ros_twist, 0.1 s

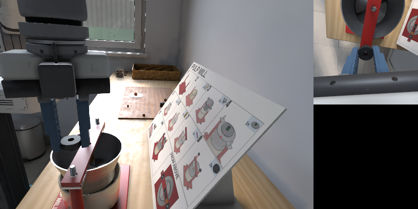R 435 -515 1055, 0 0 -100, 96 29 0, 26. Base. Camera 541 -743 1202, 7 93 -36, 100 -5 6

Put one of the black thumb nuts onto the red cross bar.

twist: {linear: {x: 0.013, y: -0.037, z: -0.063}, angular: {x: 0.00, y: 0.00, z: 0.00}}
gripper: {position: 0.000}
cmd_vel: {linear: {x: 0.000, y: 0.000}, angular: {z: 0.00}}
